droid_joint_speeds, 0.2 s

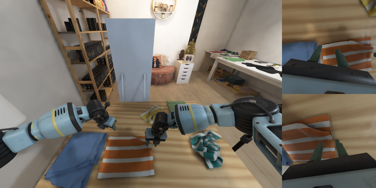R joints 103 27 -115 98 -94 54 73, 445 -84 346, 0 18 -98, -2 -98 -18, 42. L joints 85 39 -80 98 -115 76 36, 530 166 410, 23 -12 -97, -39 -92 2, 46. Torso joints 480. Base. Head -3 34. Camera 149 -5 920, 82 -4 -57, -5 -100 0

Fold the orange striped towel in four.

[-0.03, -0.04, -0.02, -0.07, -0.01, 0.01, -0.04, 0.62, 0.00, -0.01, 0.00, 0.00, 0.00, 0.01, 0.01, 0.58, 0.000, 0.000, 0.000, 0.00, 0.00, 0.00]
